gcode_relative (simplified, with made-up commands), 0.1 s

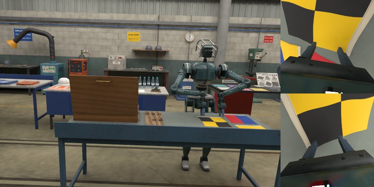R 422 -91 38, 31 -1 -95, 95 0 31, 70. L 429 101 36, 32 0 -95, -95 1 -32, 70. Base. Camera 2496 -734 663, -98 0 -20, -1 100 3

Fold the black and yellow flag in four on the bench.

T1 G91 G1 X15.1 Y-0.1 Z-2.3 A0.1 B3.6 C0.0 S69.8
T2 G91 G1 X13.6 Y0.1 Z-2.2 A0.1 B3.4 C0.1 S70.4
